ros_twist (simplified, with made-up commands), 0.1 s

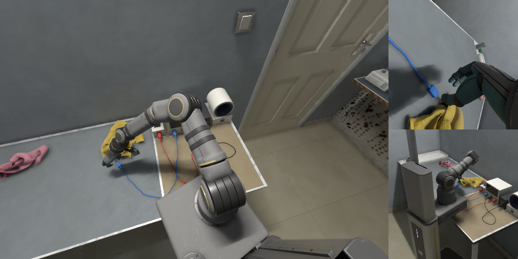R 478 301 64, 31 7 -95, -23 97 0, 29, tips 13 19 104, 18 60 105, 3 60 105. Base. Head -30 54. Camera 3 122 776, 50 -30 -81, -50 -86 0

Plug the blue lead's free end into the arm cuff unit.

twist: {linear: {x: 0.001, y: -0.004, z: -0.053}, angular: {x: 0.00, y: 0.00, z: 0.00}}
gripper: {position: 0.029}
thumb: {thumb_x: 0.000, thumb_y: 0.000, thumb_z: 0.000}
index: {index_x: 0.000, index_y: 0.000, index_z: 0.000}
middle: {middle_x: 0.000, middle_y: 0.000, middle_z: 0.000}
cmd_vel: {linear: {x: 0.000, y: 0.000}, angular: {z: 0.00}}
head: {pan: 0.00, tilt: 0.00}
